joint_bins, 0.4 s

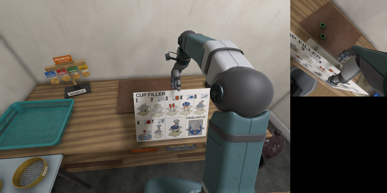R joints -12 24 78 77 -2, 541 114 278, -58 -15 -80, 78 20 -60, 66, tips 15 6 125, 21 88 126, 4 86 126. Torso joints 536. Base. Camera 19 187 729, 68 12 -72, 18 -98 0

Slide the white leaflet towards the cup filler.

126 125 103 141 128 213 128 128 128 128 128 128 128 130 128 128 128 128 128
